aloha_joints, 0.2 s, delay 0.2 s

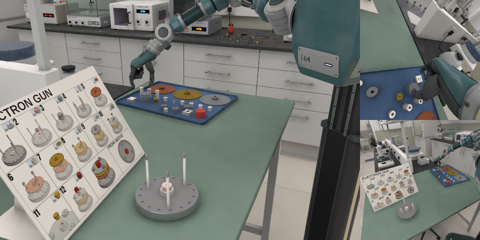R joints 52 106 -85 86 123 -24 -29, 355 -633 86, 0 -1 -100, 99 -16 0, 37, tips 15 11 124, 15 82 125, 6 44 74, -10 40 66, -21 39 60. Torso joints 753. Base. Camera 805 635 523, -40 -82 -41, -90 44 -1
[0.914, 1.856, -1.486, 1.508, 2.145, -0.426, -0.506, 0.38, 0.015, 0.011, 0.124, 0.015, 0.082, 0.125, 0.006, 0.044, 0.074, -0.010, 0.040, 0.066, -0.021, 0.039, 0.060, 0.753, 0.000, 0.000, 0.000]

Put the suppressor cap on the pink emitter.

[0.548, 1.908, -1.276, 1.598, 1.755, -0.241, 0.192, 0.38, 0.015, 0.011, 0.124, 0.015, 0.083, 0.125, 0.007, 0.044, 0.074, -0.010, 0.040, 0.067, -0.021, 0.039, 0.060, 0.753, 0.000, 0.000, 0.000]
